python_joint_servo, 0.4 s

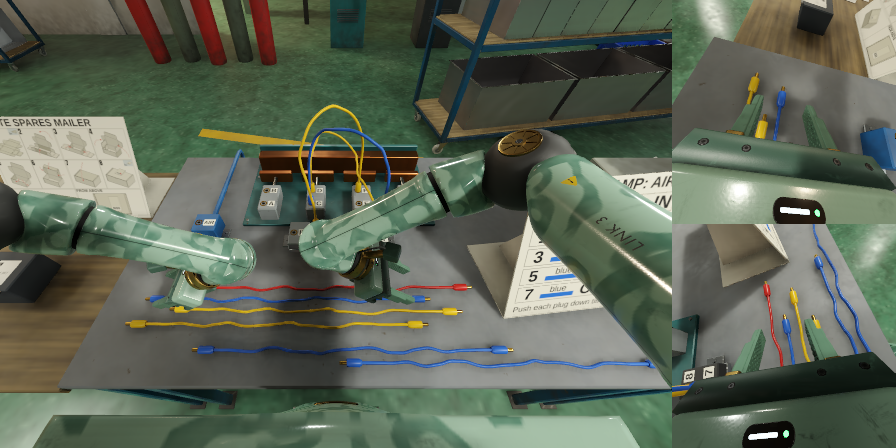R joints 89 0 -123 92 141 -138 60, 354 -140 85, -3 -78 -63, -100 4 1, 56. L joints 84 37 -126 109 114 -141 51, 354 359 61, 0 82 -57, 100 1 0, 56. Torso joints 393. Base. Head 0 52. Camera 124 1 574, 62 0 -78, 0 -100 0
right.servo_j([1.551, 0.006, -2.155, 1.614, 2.462, -2.406, 1.039])
right.gripper.move(0.056)
left.servo_j([1.466, 0.639, -2.206, 1.910, 1.983, -2.468, 0.883])
left.gripper.move(0.056)
torso.move(0.393)
base.move(0.000, 0.000, 0.000)
head.move(0.001, 0.901)

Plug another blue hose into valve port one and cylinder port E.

right.servo_j([1.471, -0.052, -2.207, 1.510, 2.430, -2.429, 1.029])
left.servo_j([1.462, 0.641, -2.204, 1.909, 1.979, -2.466, 0.881])
torso.move(0.395)
head.move(0.000, 0.900)
